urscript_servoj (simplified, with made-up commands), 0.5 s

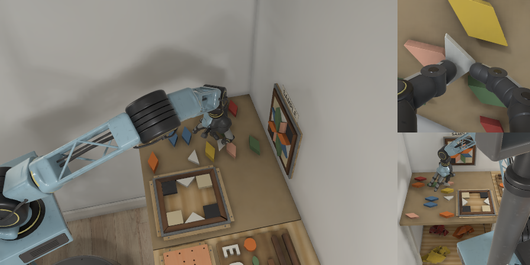R joints 21 62 43 87 -53 44 -70, 849 92 69, 13 5 -99, -36 93 0, 15, tips 0 -21 176, 30 111 167, 0 17 179, -30 117 164. Torso joints 580. Base. Camera 254 -829 1376, 31 58 -76, 86 -51 -4
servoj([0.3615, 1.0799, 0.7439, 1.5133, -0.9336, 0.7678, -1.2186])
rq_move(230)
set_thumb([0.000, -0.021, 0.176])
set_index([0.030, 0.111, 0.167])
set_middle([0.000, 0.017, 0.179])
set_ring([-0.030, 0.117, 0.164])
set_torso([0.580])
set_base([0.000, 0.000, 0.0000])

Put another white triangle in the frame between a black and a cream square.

servoj([0.2834, 0.8793, 0.5121, 1.7903, -0.8670, 0.5810, -0.5000])
rq_move(255)
set_thumb([0.000, -0.016, 0.175])
set_middle([0.000, 0.011, 0.177])
set_ring([-0.030, 0.118, 0.164])
set_base([0.000, 0.000, -0.0002])
